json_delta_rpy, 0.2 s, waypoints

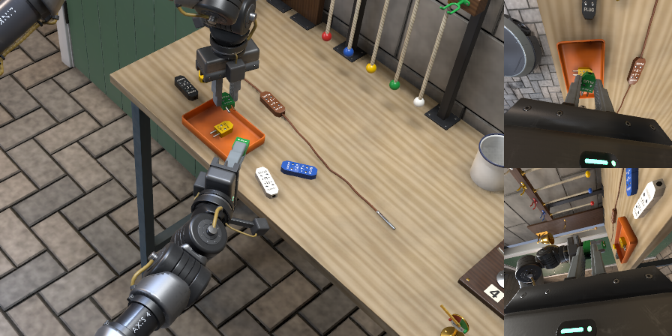R 583 383 119, 26 97 0, 0 0 -100, 12. L 549 557 88, 0 0 -100, 88 48 0, 24. Camera 580 -579 1163, 2 66 -75, 100 5 7

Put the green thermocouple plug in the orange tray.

{"right": {"position": {"x": 0.1, "y": -0.4, "z": 0.3}, "rotation": {"roll": 0.1, "pitch": 0.0, "yaw": -0.1}, "grip": 0.00}, "left": {"position": {"x": -13.4, "y": 19.9, "z": -12.3}, "rotation": {"roll": 0.0, "pitch": 0.0, "yaw": 10.3}, "grip": 0.00}}
